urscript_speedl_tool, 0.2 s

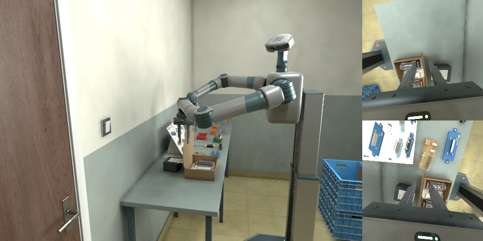R 84 497 1955, 0 100 0, 97 0 -22, 44. L 13 496 1631, 0 100 0, -97 0 22, 44. Base. Camera 775, 0 21 98, 100 1 0

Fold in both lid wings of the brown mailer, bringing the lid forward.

speedl(in_tool([0.001, -0.002, 0.100, 0.00, 0.00, 0.00]), a=5) # right
rq_move(167) # right
speedl(in_tool([-0.001, 0.003, 0.104, 0.00, 0.00, 0.00]), a=5) # left
rq_move(166) # left
set_base([0.000, 0.000, 0.00])
